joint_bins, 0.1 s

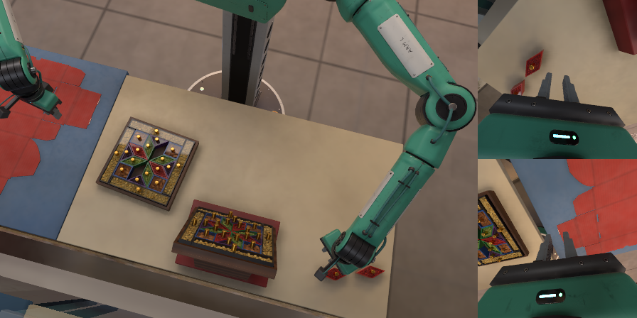R joints 83 65 -107 102 -98 67 -136, 531 -405 153, 0 0 -100, -8 -100 0, 24. L joints 77 57 -107 70 93 -62 -27, 620 520 89, 0 0 -100, -64 -76 1, 24. Torso joints 790. Base. Camera 806 247 1139, -33 -7 -94, -35 93 5

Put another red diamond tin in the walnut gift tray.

128 128 128 128 128 128 128 55 124 122 131 111 133 127 115 55 128 128 128 128
